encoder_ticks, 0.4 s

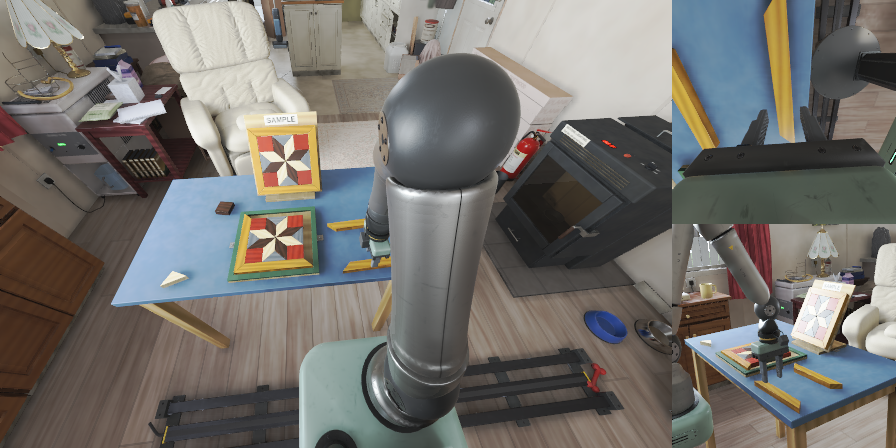R joints -24 16 -28 139 16 27 70, 366 -7 64, 0 0 -100, -100 -5 0, 46. Torso joints 464. Base. Camera 8 142 689, 62 -6 -78, -10 -99 0
1770,2233,1732,3631,2235,2356,2845,46,464,0,0,2048

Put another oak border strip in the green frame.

1775,2235,1734,3632,2239,2353,2838,46,464,0,0,2048
